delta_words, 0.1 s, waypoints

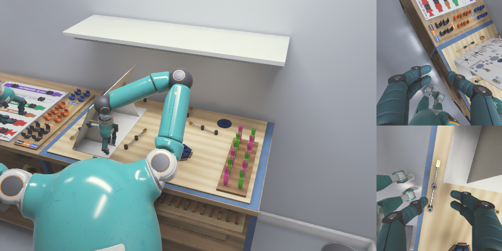R -338 864 992, -10 99 13, 8 -12 99, 43, tips 0 -31 145, 12 30 147, -12 30 147. L -636 648 919, -8 91 40, 75 -20 62, 30, tips 0 24 146, 12 -23 147, -12 -23 147. Base. Camera 975, 0 60 80, 100 0 0

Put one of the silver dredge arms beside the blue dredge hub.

R left 18 down 22 near 6 tipnear 1 cw 15 tipleft 3 close 1t500500501i500500500m500500500 L away 1 tipnear 1 cw 1 open 1t500500500i500500500m500500500 B500501500
